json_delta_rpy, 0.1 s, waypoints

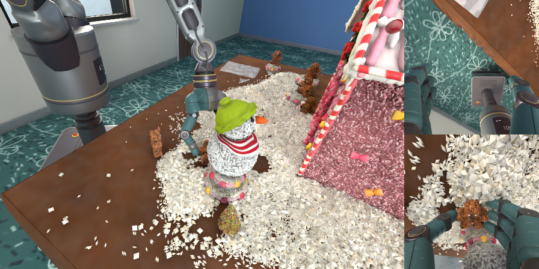R 679 -660 798, 6 -35 -94, 100 0 6, 79, tips 0 -53 231, 37 50 234, 0 55 235, -37 48 234. L 715 266 1084, 0 0 -100, 0 -100 0, 202, tips 0 120 232, 37 -117 234, 0 -117 234, -37 -117 234. Camera 529 -1197 1307, 17 76 -62, 98 -17 6

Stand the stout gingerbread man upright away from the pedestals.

{"right": {"position": {"x": 0.2, "y": 0.2, "z": 0.0}, "rotation": {"roll": -0.1, "pitch": 0.3, "yaw": 0.1}, "grip": 0.32, "thumb": {"thumb_x": 0.0, "thumb_y": 3.9, "thumb_z": -0.7}, "index": {"index_x": 0.0, "index_y": -1.2, "index_z": -0.3}, "middle": {"middle_x": 0.0, "middle_y": -4.9, "middle_z": -0.4}, "ring": {"ring_x": 0.0, "ring_y": 0.1, "ring_z": 0.4}}, "left": {"position": {"x": 0.2, "y": -0.2, "z": -0.1}, "rotation": {"roll": 0.0, "pitch": -0.1, "yaw": 0.0}}}
